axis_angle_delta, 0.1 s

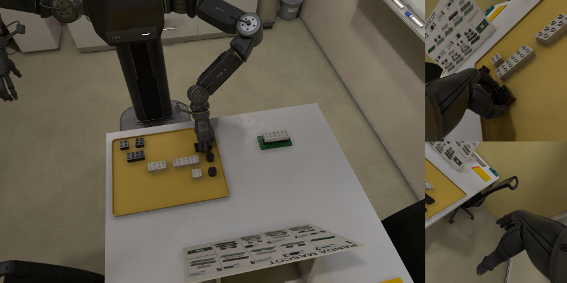R 409 -352 1057, 0 0 -100, 100 0 0, 81, tips 13 -10 103, 18 89 104, 3 90 105, -11 90 102, -24 88 86. L 543 195 772, 0 0 -100, -100 -5 0, 28, tips 13 -19 104, 20 -59 105, 6 -58 105, -8 -34 54, -18 -33 49. Base. Camera 1183 98 1709, -57 12 -81, 20 98 1

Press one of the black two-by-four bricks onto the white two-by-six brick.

right position: 0.0 0.0 0.0; rotation: -0.96 0.26 0.03 0.1; thumb: 0.0 0.0 0.0; index: 0.0 0.0 0.0; ring: 0.0 0.0 0.0
left position: 0.0 0.0 0.4; gripper: 1.3; thumb: 0.1 -1.5 -0.3; index: -0.1 0.6 -0.1; middle: -0.1 0.8 -0.2; ring: 0.0 0.0 -0.2; little: 0.1 0.0 -0.1
base: 0.0 0.0 0.0
